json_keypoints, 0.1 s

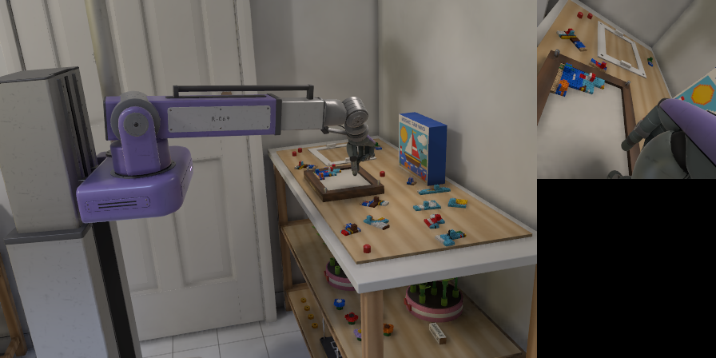R 636 249 88, -1 -1 -100, 36 93 -1, 11, tips 15 26 122, 15 69 123, 6 36 87, -9 31 79, -18 32 70. Base. Camera 355 -1212 582, 1 95 -33, 100 -3 -8
{"arm": {"points": [637.2, 249.9, 208.2, 630.6, 234.3, 88.3, 641.9, 263.5, 88.0], "thumb": [15.4, 26.3, 121.9], "index": [15.3, 69.3, 123.0], "middle": [6.3, 36.1, 86.7], "ring": [-9.0, 31.5, 78.8], "little": [-18.1, 32.3, 70.1]}, "base": [0.0, 0.0, 0.000]}

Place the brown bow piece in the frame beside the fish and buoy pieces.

{"arm": {"points": [658.2, 190.9, 204.1, 649.6, 176.6, 84.2, 666.6, 203.3, 84.0], "thumb": [15.5, 26.1, 122.0], "index": [15.1, 69.5, 123.0], "middle": [6.2, 36.2, 86.2], "ring": [-8.9, 31.2, 78.2], "little": [-17.6, 32.2, 70.9]}, "base": [-0.1, -0.1, 0.000]}
